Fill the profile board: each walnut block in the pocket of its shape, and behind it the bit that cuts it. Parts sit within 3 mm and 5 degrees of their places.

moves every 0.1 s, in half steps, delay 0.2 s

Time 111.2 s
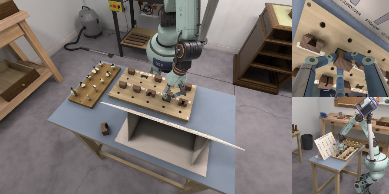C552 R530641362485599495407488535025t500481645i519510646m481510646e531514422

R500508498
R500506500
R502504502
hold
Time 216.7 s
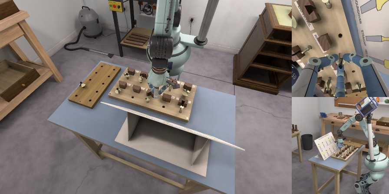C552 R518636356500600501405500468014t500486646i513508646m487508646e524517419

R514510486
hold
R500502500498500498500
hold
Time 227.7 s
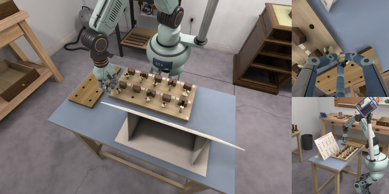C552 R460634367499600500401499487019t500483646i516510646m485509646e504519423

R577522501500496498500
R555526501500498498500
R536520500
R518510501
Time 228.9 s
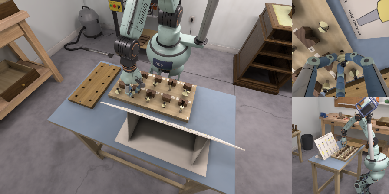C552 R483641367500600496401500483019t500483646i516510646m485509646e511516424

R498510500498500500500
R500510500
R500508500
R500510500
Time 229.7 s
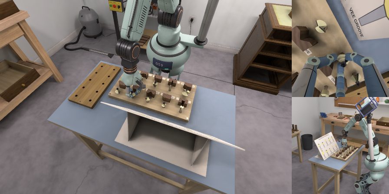C552 R483645367501600494401499483019t500483646i516510646m485509646e510518422

R500508500
R500504500
hold
hold
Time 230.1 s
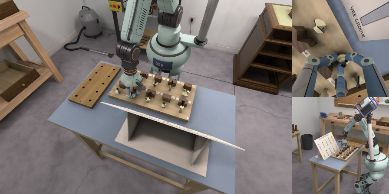C552 R483647367501600494401499483019t500484646i516510646m485510646e509518421

R500502500t500507497i491495496m507496497
Rt500501500i498499500m501499500
Rt500498500i501501500m499501500
Rt500496500i503502500m497502500
Rt500491500i507504500m493504500
Rt500489500i509505500m490505500
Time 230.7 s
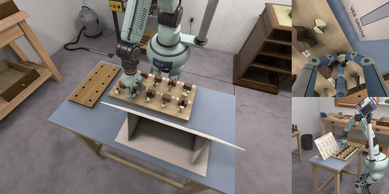C552 R483647367500600494401499483022t500482647i517511647m484510647e509518421

Rt500492500i507504500m493503500
Ri503501500
hold
hold
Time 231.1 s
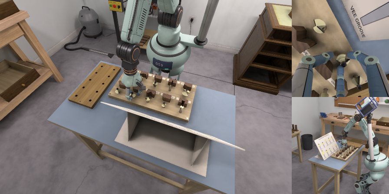C552 R483647367501600494401499483042t500472647i525515647m476515646e509518421

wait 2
R500492500
R500482500
R500470500
R500458500
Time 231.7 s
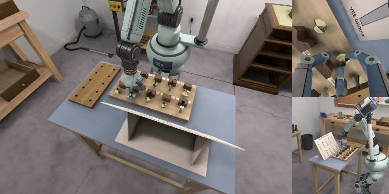C552 R483645367500600493401499483042t500471647i525515647m475515646e510517422

R500442500
R502428502t500494500i505503500m495503500
R510414512502500500500t500491500i508504500m492504500
R522402524504500501500
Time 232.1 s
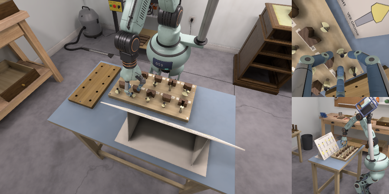C552 R484633367500600493401499483043t500470647i526515647m475515646e513513429

R538402541506500501500
R550406551506500499500
R554418555506500499500
R550430553506500499500
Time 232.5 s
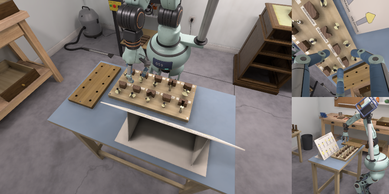C552 R491612375500600496401499483059t500463647i533519647m468519647e522504445

R540446541506500499500
R526460527506500499500
R512482512
R504494503
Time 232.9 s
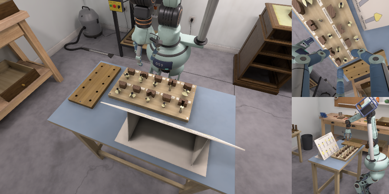C552 R499600384499600499401499483059t500462647i533519647m467519647e528500458

hold
hold
hold
hold
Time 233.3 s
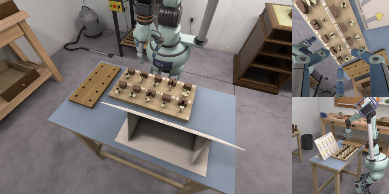C552 R500599385500600500401500483059t500462647i533519647m467519647e528500458

hold
hold
hold
hold
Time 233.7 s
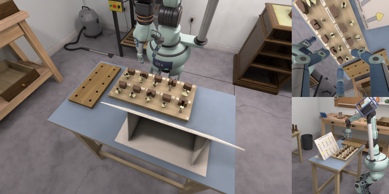C552 R499599385500600500401500483059t500462647i533519647m467519647e528500458

hold
hold
hold
hold
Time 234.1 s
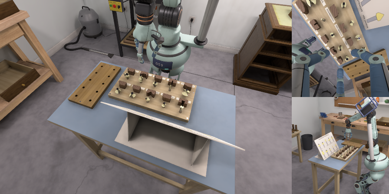C552 R499599385500600500401500483059t500462647i533519647m467519647e528500458

done
